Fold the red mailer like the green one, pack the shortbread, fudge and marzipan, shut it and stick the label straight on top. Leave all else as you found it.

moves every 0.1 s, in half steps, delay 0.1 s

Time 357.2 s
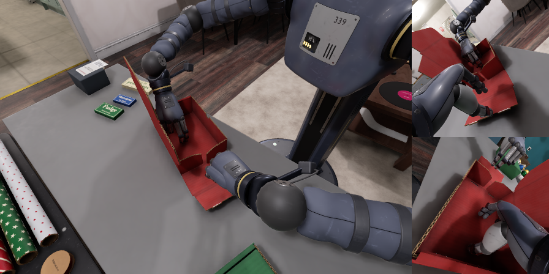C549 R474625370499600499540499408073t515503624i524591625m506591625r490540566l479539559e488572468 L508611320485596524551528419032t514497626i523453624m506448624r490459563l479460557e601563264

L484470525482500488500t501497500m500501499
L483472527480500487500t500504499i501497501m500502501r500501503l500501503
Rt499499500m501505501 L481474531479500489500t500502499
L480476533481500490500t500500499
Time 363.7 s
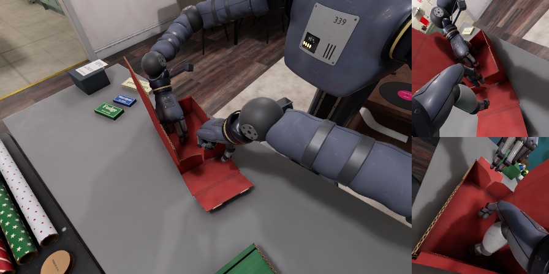C549 R474625371499600498540499408073t515503624i524591625m506592625r490540566l479539559e488572468 L506604331490599498559504419036t515479624i524428626m506428626r490460566l479461559e590552266

L523500431528508508500
L524504426532510508500
L525506427532510508500
L522506434529510509500e536532501
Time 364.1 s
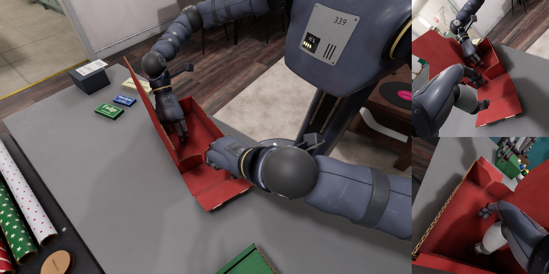C549 R474625370499600499540499408073t515503625i524591625m506591625r490540566l479539559e488572468 L511603316484596521553527419036t515479624i524428626m506428626r490460566l479461559e607559263

L513504464517506507500
Rm501503502 L503502490
hold
hold
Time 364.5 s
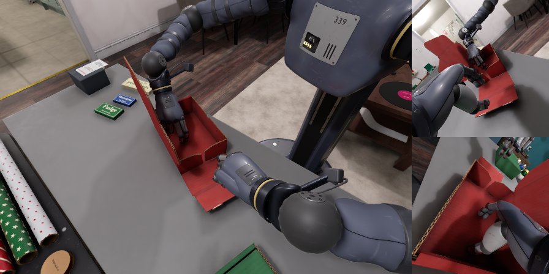C549 R474625370499600499540499408073t515503625i524591625m506591625r490540566l479539559e488572468 L513603312481594529550534420036t515479624i524428626m506428626r490460566l479461559e611561263

hold
L500508500502500501500
L504526493509500505500
L509544484514500508500
